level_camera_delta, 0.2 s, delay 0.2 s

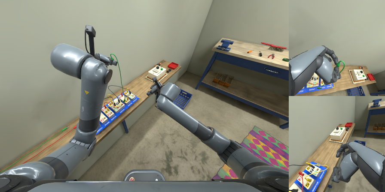R 36 461 462, -67 70 26, 50 17 85, 19, tips 17 22 107, 26 71 109, 6 44 75, -13 40 67. L -145 232 426, 61 51 61, 77 -19 -61, 0, tips 17 -36 108, 25 -57 109, 6 -45 63, -14 -43 56. Base. Head 0 48. Camera 623, 0 74 67, 100 0 0

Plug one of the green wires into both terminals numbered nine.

R500500500500500500501t500500500i500500500m500499500r500500500 Lt503487492i499512492m500500500r500500500 B500500500
